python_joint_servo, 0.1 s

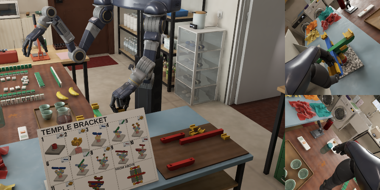R joints 12 45 4 104 7 -113 -11, 521 -281 319, 0 0 -100, 100 0 0, 96, tips 15 -12 123, 21 106 124, 4 106 125, -13 107 122, -28 104 102. L joints 22 26 16 96 26 -100 -51, 477 353 174, 2 -1 -100, -93 38 -2, 25, tips 15 -27 124, 24 -66 126, 7 -67 125, -10 -42 56, -22 -41 52. Torso joints 686. Base. Camera 1340 1281 837, -67 -61 -42, -68 73 1
right.servo_j([0.201, 0.784, 0.074, 1.815, 0.119, -1.969, -0.188])
right.gripper.move(0.096)
right.move_thumb(0.015, -0.012, 0.123)
right.move_index(0.021, 0.106, 0.124)
right.move_middle(0.004, 0.106, 0.125)
right.move_ring(-0.013, 0.107, 0.122)
right.move_little(-0.028, 0.104, 0.102)
left.servo_j([0.389, 0.451, 0.285, 1.680, 0.458, -1.741, -0.889])
left.gripper.move(0.025)
left.move_thumb(0.015, -0.027, 0.124)
left.move_index(0.024, -0.066, 0.126)
left.move_middle(0.007, -0.067, 0.125)
left.move_ring(-0.010, -0.042, 0.056)
left.move_little(-0.022, -0.041, 0.052)
torso.move(0.686)
base.move(0.000, 0.000, 0.000)

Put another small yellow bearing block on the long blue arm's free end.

left.servo_j([0.385, 0.443, 0.285, 1.676, 0.458, -1.729, -0.891])
left.gripper.move(0.011)
left.move_thumb(0.016, -0.042, 0.120)
left.move_index(0.023, -0.058, 0.123)
left.move_middle(0.006, -0.059, 0.122)
left.move_ring(-0.011, -0.042, 0.056)
left.move_little(-0.021, -0.040, 0.052)
